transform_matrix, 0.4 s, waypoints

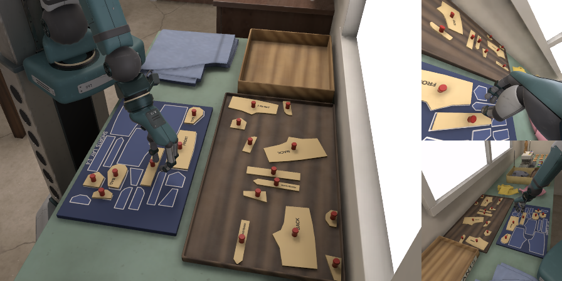R 483 -71 58, -5 -12 -99, 100 -1 -5, 16, tips 15 31 124, 24 62 126, 6 63 125. Base. Camera 1023 -493 738, -50 55 -67, 74 67 0
matrix: 0.004 0.999 -0.048 0.483 0.992 -0.010 -0.123 -0.071 -0.124 -0.048 -0.991 0.058; gripper: 0.016; thumb: 0.015 0.031 0.124; index: 0.024 0.062 0.126; middle: 0.006 0.063 0.125
base: 0.000 0.000 0.000

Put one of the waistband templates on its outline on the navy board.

matrix: -0.117 0.963 -0.243 0.645 0.986 0.084 -0.142 -0.086 -0.116 -0.256 -0.960 0.061; thumb: 0.016 0.032 0.124; middle: 0.006 0.062 0.125
